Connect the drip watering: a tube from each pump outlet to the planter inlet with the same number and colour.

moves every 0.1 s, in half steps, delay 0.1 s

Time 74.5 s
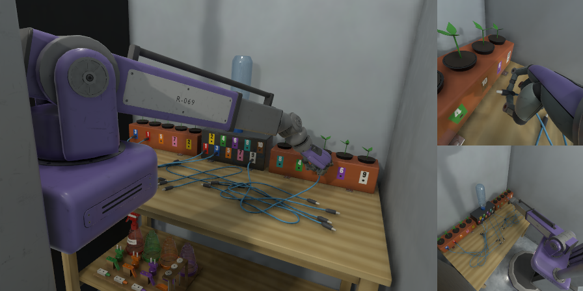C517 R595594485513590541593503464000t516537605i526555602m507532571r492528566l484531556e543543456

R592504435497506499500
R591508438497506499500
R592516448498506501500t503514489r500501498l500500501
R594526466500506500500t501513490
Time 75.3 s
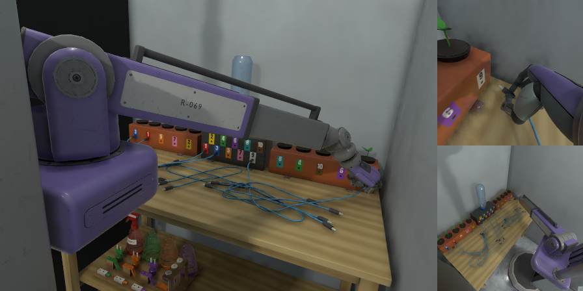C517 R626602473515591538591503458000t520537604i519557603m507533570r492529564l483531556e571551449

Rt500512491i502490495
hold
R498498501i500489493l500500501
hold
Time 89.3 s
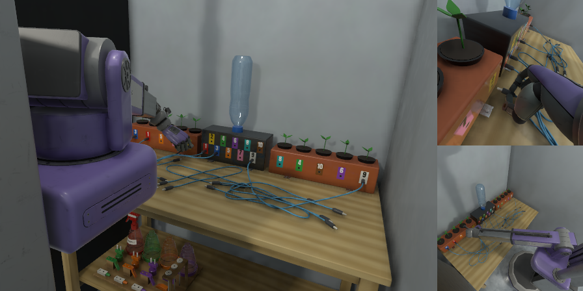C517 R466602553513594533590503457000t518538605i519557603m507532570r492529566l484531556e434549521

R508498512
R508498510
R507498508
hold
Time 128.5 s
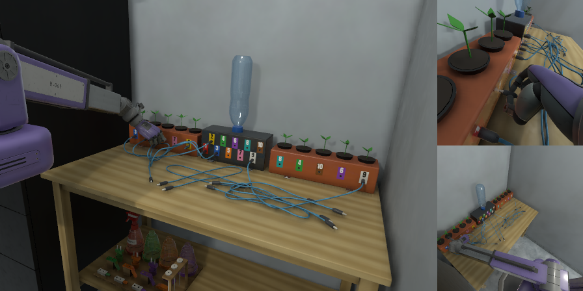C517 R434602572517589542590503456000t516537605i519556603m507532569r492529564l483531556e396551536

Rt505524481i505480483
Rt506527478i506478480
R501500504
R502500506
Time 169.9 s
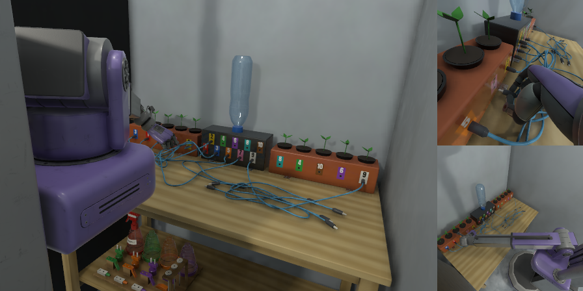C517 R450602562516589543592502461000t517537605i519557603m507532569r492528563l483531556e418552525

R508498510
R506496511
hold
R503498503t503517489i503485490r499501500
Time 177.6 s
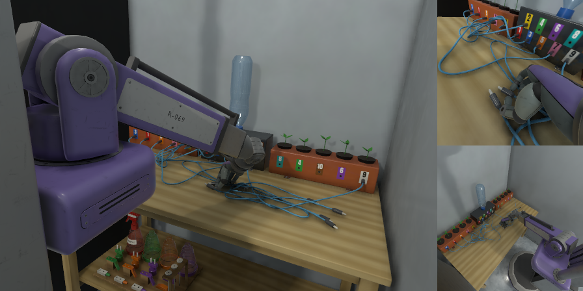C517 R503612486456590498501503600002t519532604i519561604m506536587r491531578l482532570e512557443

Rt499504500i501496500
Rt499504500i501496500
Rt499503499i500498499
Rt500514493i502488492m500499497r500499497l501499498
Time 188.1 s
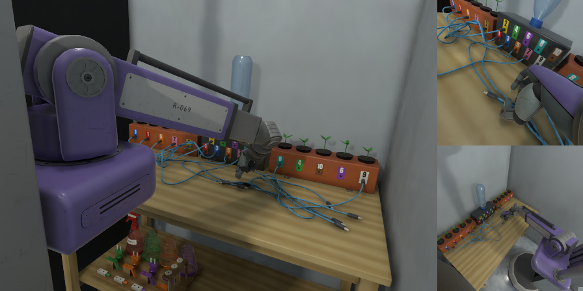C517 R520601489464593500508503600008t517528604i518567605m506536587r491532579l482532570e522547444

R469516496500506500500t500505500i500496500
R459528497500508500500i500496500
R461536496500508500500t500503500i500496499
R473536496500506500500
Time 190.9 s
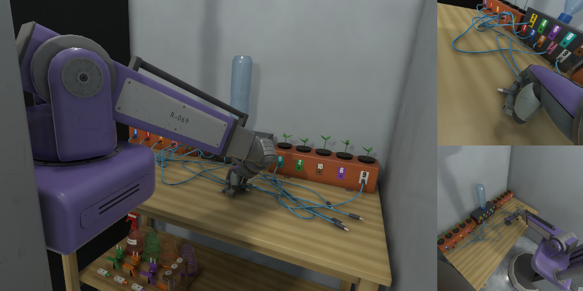C517 R512612474466594495489502599000t518536604i519559604m506535584r491530576l482531567e518555435

R497478491498492507500m500498496r501499496l502500496
R492476484499484511500m500498496r500499496l501499496
R488490477496478514500t500504498i501496498m500499496r500499496l501499496
R489512479496478514500m500499496r500499496l500500497
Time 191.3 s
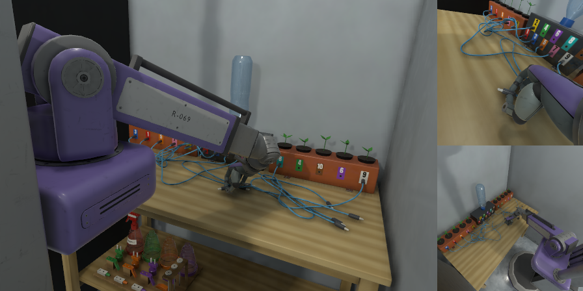C517 R510609471462592490479502598000t518536604i519559604m507533579r492529572l484530562e521554434

R491526486497486510500t500503499i500497499m500499496r500499496
R496524493497492505500m500500497r500500497
Rl500500501
R499506498m500501500
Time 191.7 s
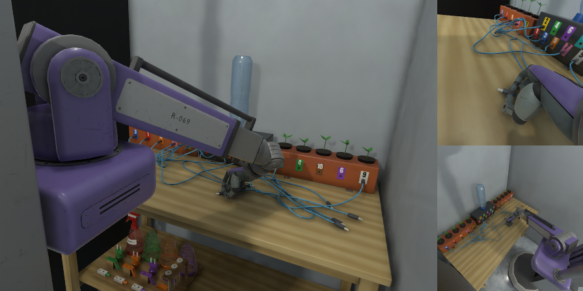C517 R509612469458590486472502596000t518536603i519560604m507532575r492529569l483531560e523558436

Rt500504499i501496499r500501498
Rt500504498i501495498m500500498r500500497l501500500
Rt500505498l500500499
R499508498t500503499i500496499m500500502r500500501l501500502
Rt500501500i500499500m500501503r499501507l500501505
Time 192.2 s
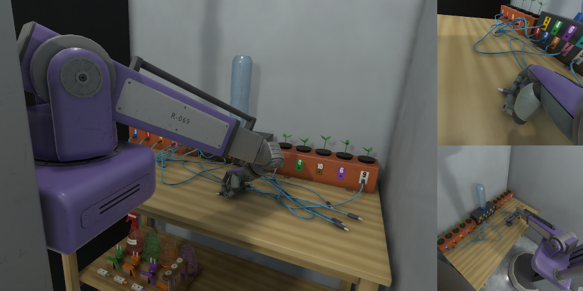C517 R509612469458590486472502596000t518537603i519560603m507533574r492529567l483530559e523558436

R499506498500502500500t500499501i500500501m500503511r499501506l499502510
Rl499502509
Rr500501503
Rt499499502m499501503r500501503l500501504
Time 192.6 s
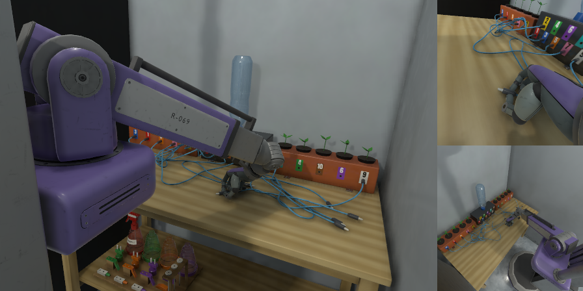C517 R509612468458590486473502596000t518536603i519560603m507535584r491530575l482532568e523558436

Ri499500502m499501503r500501503l500501502
hold
Ri499501502l501500501
R500506500t501509496i502492496m500499498r500500498l501499499
Rt502519489i504483489m501498496r500499496l501499497
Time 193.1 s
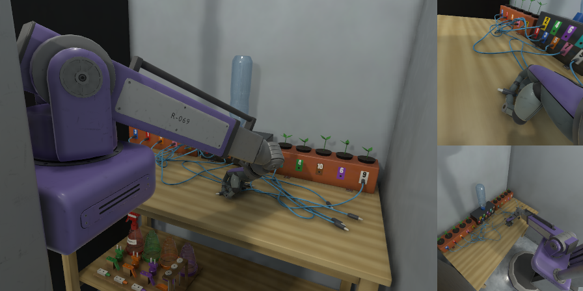C517 R509612468458590486473502596000t518536603i519560604m506536587r491531578l482532570e523558436

Rt504526481i506477481l502499496
Rm500498496r500499496l502500496
R501486504502506499500t503526481m500498496r500499496l502500496
R503456509503512501500i505479483m500498496r500499496l501499496
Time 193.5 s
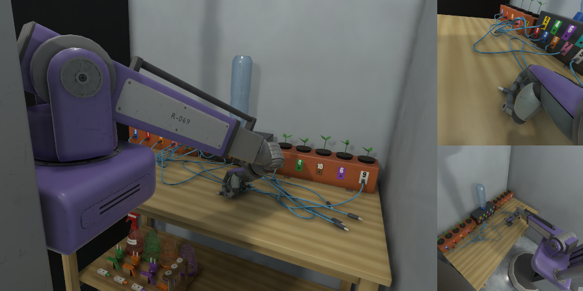C517 R509612469458590486474502596000t519537604i519557602m507534581r492530574l483531565e523557435

R510436522504526501500t503524482i505481485m500499496r500499496l501499496
R517436537506544500500t503520486i504484489m500499496r500499496l501499496
R520450546508558499500t502518488i503486491m500499496r500499496l501500496
R521464550510564499500t503520485i504484488m500499496r500499496
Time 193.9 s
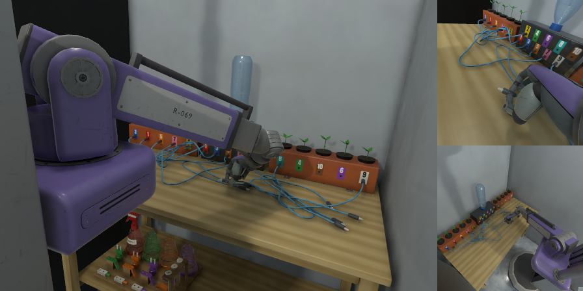C517 R512600476456590501499499600000t518537604i519558603m507532577r492529569l484530560e519548433

R522476552510564499500t503523483i505481486m500499496r500499496l500500498
R522482554511564496500t504525480i505479483r500500496l500501498
R522486554511564494500t504526479i505479482m500500497
R522486552508564493500r500500497
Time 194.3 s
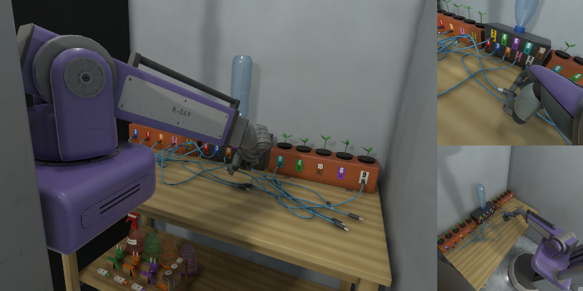C517 R517596487463590524541493591000t518537604i519558603m507531573r492528566l483531556e509546433

R523488549508566493500m500501498r500501497
R520490548508566491500
R516490541506560492500
R512490534506548492500
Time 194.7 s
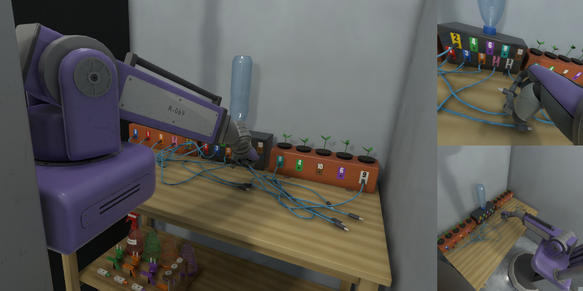C517 R521594497481590539575487565000t517538605i520557602m507532571r492529564l483531556e498545439

R509490527504542492500
R506492523504538492500
R503490520504538492500
R502492518502538493500
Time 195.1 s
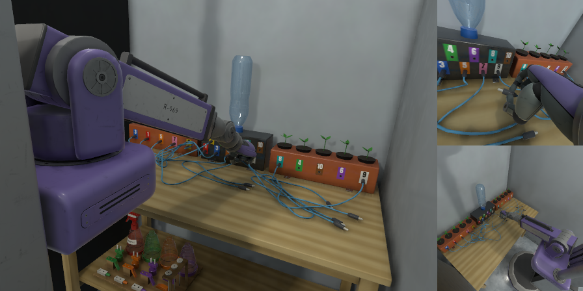C517 R523593502496590544589482543000t517538605i520557602m507532571r492529564l483531556e489545445

R502490518502542493500
R503488522502550493500
R502486525501558491500t506526477i505480484m500500499
R501484527501562491500
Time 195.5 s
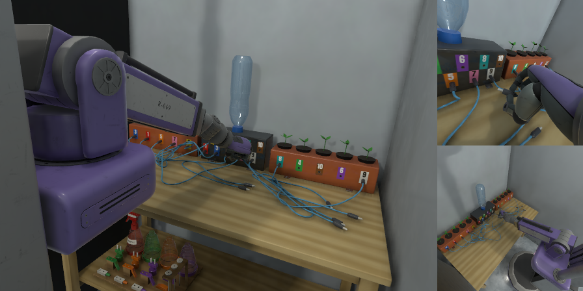C517 R524591506515589543597478512000t517538605i520557602m507532571r492529564l483531556e481545456

R499486530499564490500
R501494535497564492500
R507502544497562492500
R512510547498546494500
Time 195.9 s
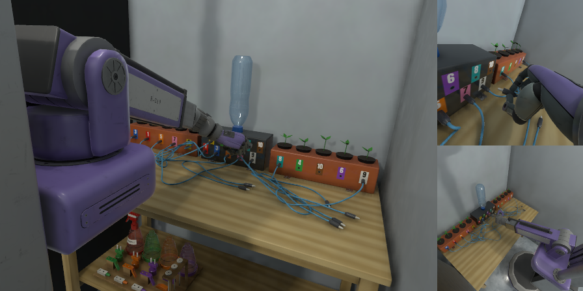C517 R525589513536587532592472471000t518538605i519557602m507532570r492529564l483531556e474547479

R512516542497528497500
R508512525
R505504509498504501500t504523481i504483488
R501500497t503519485i503486492m500500498r500499497l500500499
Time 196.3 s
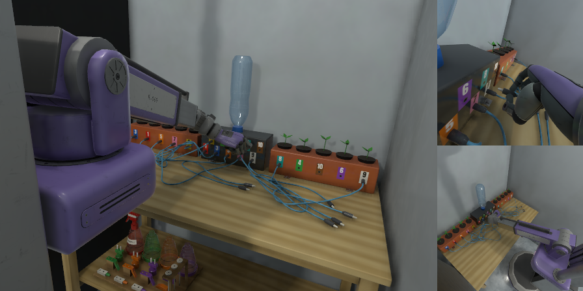C517 R527591519541587526587470461000t518538605i519557602m507532570r492529564l483531556e475550490

Rt503515489i502490495
Rt503513490i502491496m500500499r500500498
Rl501500501
hold
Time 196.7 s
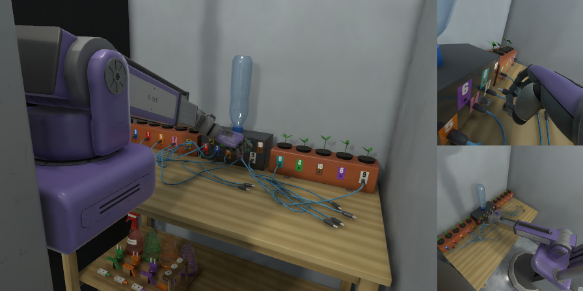C517 R527592519541587526587470461000t518537604i521558604m507532569r492528563l483531555e475550490

Ri500489493m500500501r499500500l501500502
hold
R505498509498506501500
R511496526494516502500
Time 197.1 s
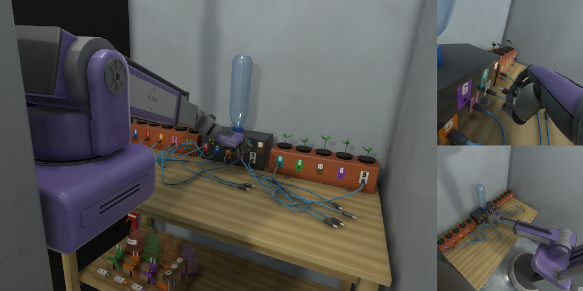C517 R527592519541588525587470460000t518537604i519559604m507532569r492528564l483531556e475550491

R514496535495518504500
R515496531
R511498520500504500500t502513492l500500501
R508498512
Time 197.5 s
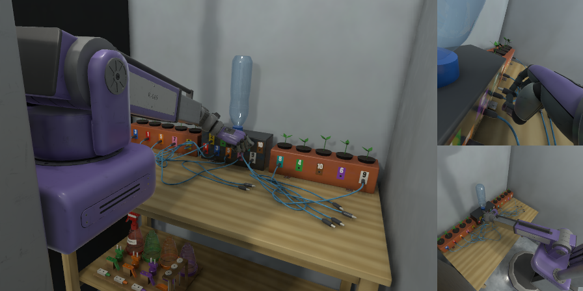C517 R530591525542589519584471453000t518537604i519559604m507532569r492528564l483531556e478549502

R506498511
R506498511
R505498509
Rt503514492i503488492r500501499
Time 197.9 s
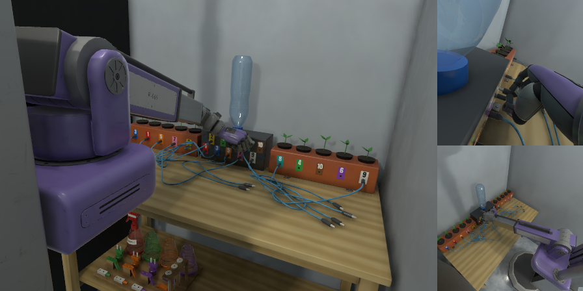C517 R531591527542589519583470453000t517537604i519559604m507532569r492528564l483531556e478549504

Rt503517490i503485490
Rt504519487i504483487
Rt505522485i505481485l501500501
Rt505525481i505479482
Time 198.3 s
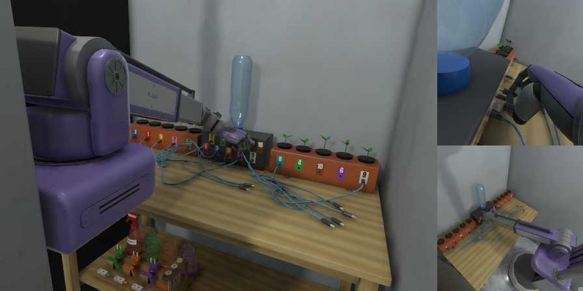C517 R531591527542588519583470453000t517537604i519558603m507532569r492529564l483531556e478549504

Rt505526480i505479482
R503498503
R504498505t506526479i505480484
R504500507
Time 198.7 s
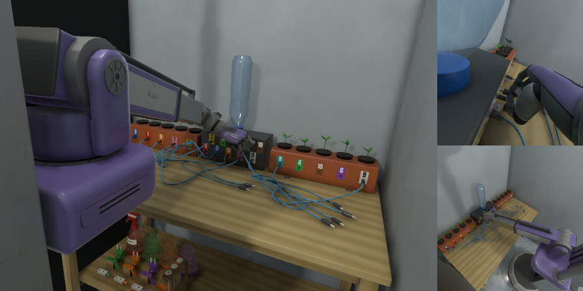C517 R531591527542588519583470453000t516537604i519557602m507532569r492529564l483531556e479549504

R506500511
R506500513
R506500519
R508500523
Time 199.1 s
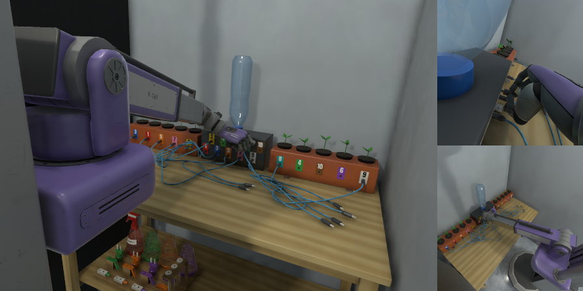C517 R532591529543588519583470453000t515538604i519557602m507532569r492529564l483531556e479550506

R509502527
R510502522
R507502521
hold
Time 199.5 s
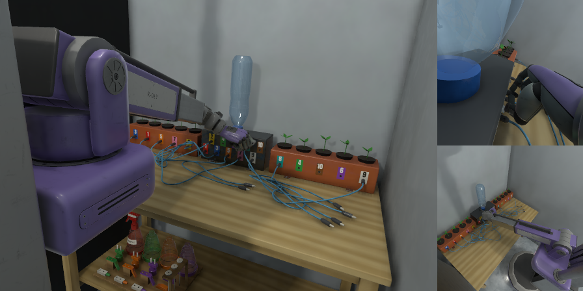C517 R532591530543588520583470453000t513538604i519558602m507532569r492529564l483531556e480550508

hold
R505502515t508524482i505480484
R503502508t504513492i502489493r500500499
R500502500t500499500i500501500r500499500l501500500
R497502499r499500500l499500500
Rr500501500l499500500
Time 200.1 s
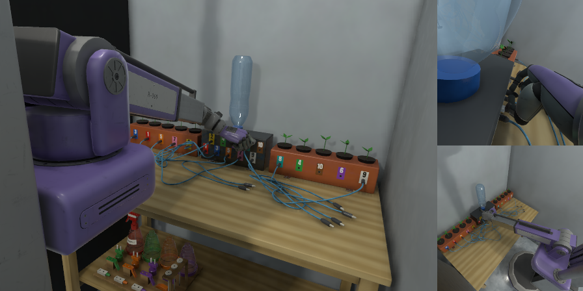C517 R532591530543588520583470453000t513537604i520559602m507532569r492529564l483531556e479550507

R499502498t500499499i499500500r500501500l500500501
R498498494t500498500i499500500l501500500
R495484480501502502500t500494500i499504501m500500502r500500501l501500502
R494470462501506502500t502491500i498508502m500501507r500501504l501499505
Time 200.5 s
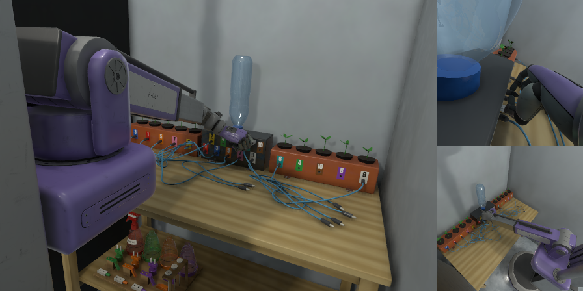C517 R531591530542588519583470453000t513536604i519560603m507532569r492529564l482531556e479549506

R504462435504516505500t503493500i499507502m500500509r499501509l500499508
R514468417507526508500t503497500i499503502m500502510r499501506l500500506
R526484413510534509500i500500501r499502505l500501505
R532498420510536509500t502500500m499503507r500501503
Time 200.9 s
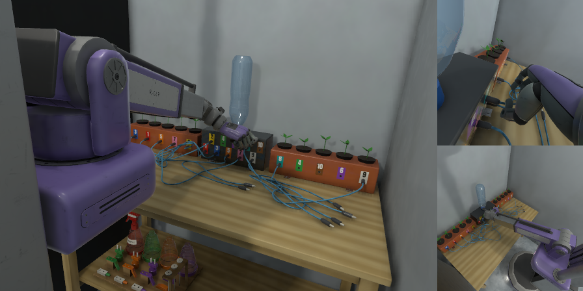C517 R532585517541590517578476442007t516528604i518567605m507533580r491530572l482530563e482542497

R538508430511536509500t501500500m499503505r500501503l500501502
R541512435511538509500m500501503l500501502
R541512442511538507500m500501503r500500502l500501502
R543512445510538505500m500501502r500500503l500501505
